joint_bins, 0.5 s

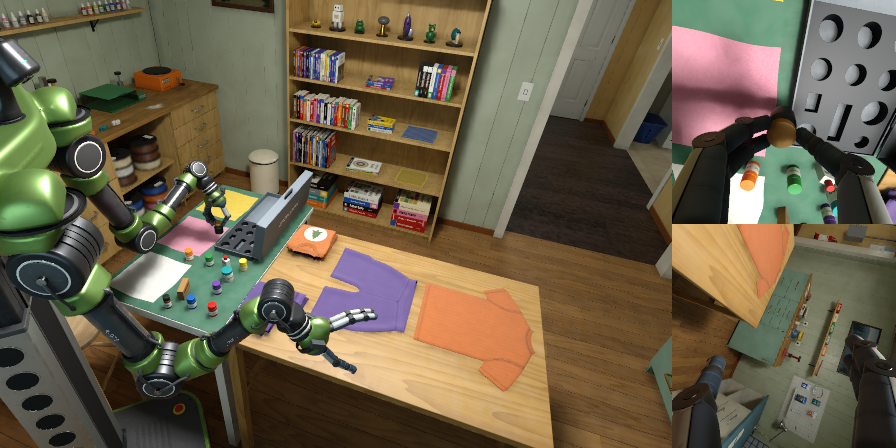R joints 18 12 123 -13 -100 -20, 624 -415 1121, 91 -27 -31, 38 26 89, 126, tips 0 -75 146, 12 74 147, -12 74 147. L joints 44 12 98 41 -103 107, 460 488 903, 0 0 -100, 75 -66 0, 23, tips 0 19 145, 12 -21 146, -12 -21 146. Torso joints 658. Base. Camera 274 -916 1895, 38 72 -58, 90 -43 6

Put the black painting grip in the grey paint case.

128 128 128 128 128 128 255 128 128 128 128 128 128 128 128 128 112 118 139 128 130 134 17 128 128 128 128 128 128 128 128 128 128 128 128 128
